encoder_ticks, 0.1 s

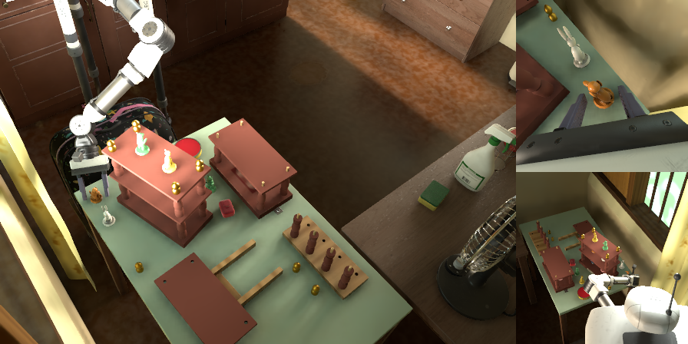R joints -33 89 121 97 -31 -53 82, 875 -95 18, 70 1 -71, 1 -100 0, 57. Torso joints 664. Base. Camera 1823 144 1276, -59 18 -79, 23 97 5
1671,3061,3421,3152,1697,1447,2983,57,664,0,0,2048

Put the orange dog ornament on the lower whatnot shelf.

1671,3061,3421,3152,1698,1447,2983,17,664,0,0,2048
